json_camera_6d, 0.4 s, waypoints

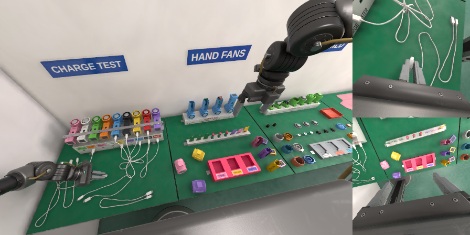R 288 -26 498, 0 65 76, 98 -14 12, 110. L -429 338 741, 58 39 71, 28 73 -63, 10. Base. Camera 839, 0 -65 -76
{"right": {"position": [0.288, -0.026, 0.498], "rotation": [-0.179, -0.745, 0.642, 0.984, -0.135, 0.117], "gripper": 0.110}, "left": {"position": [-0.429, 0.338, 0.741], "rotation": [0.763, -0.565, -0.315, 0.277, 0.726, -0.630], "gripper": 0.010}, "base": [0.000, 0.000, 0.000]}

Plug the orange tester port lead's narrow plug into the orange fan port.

{"right": {"position": [0.288, -0.026, 0.498], "rotation": [-0.179, -0.746, 0.642, 0.984, -0.135, 0.117], "gripper": 0.110}, "left": {"position": [-0.429, 0.281, 0.723], "rotation": [0.591, -0.797, -0.125, 0.662, 0.568, -0.490], "gripper": 0.000}, "base": [0.000, 0.000, 0.000]}
